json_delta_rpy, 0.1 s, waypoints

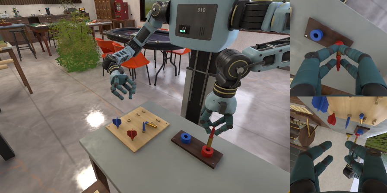R 488 -61 146, 25 90 -37, -94 15 -29, 26, tips 19 -21 131, 19 21 131, -19 21 131, -19 -21 131. L 403 287 124, 1 -1 -100, -47 88 -1, 0, tips 19 6 130, 19 -7 130, -19 -12 131, -19 11 131. Base. Camera 828 403 487, -59 -61 -53, -71 70 -2

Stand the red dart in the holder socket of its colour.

{"right": {"position": {"x": -0.4, "y": 0.4, "z": 0.6}, "rotation": {"roll": 0.1, "pitch": 0.0, "yaw": 0.0}, "grip": 0.24, "thumb": {"thumb_x": 0.0, "thumb_y": -0.1, "thumb_z": 0.0}, "index": {"index_x": 0.0, "index_y": -0.1, "index_z": 0.1}, "middle": {"middle_x": 0.0, "middle_y": 1.4, "middle_z": -0.2}, "ring": {"ring_x": 0.0, "ring_y": -1.0, "ring_z": -0.8}}, "left": {"position": {"x": -1.1, "y": 0.2, "z": -26.4}, "rotation": {"roll": 0.1, "pitch": -0.7, "yaw": 0.0}, "thumb": {"thumb_x": 0.0, "thumb_y": -2.0, "thumb_z": -0.9}, "index": {"index_x": 0.0, "index_y": 3.1, "index_z": -1.4}, "middle": {"middle_x": 0.0, "middle_y": 5.1, "middle_z": -1.9}, "ring": {"ring_x": 0.0, "ring_y": -5.0, "ring_z": -1.7}}, "base": {"forward": -0.2, "left": 0.4, "turn_left": 0.0}}
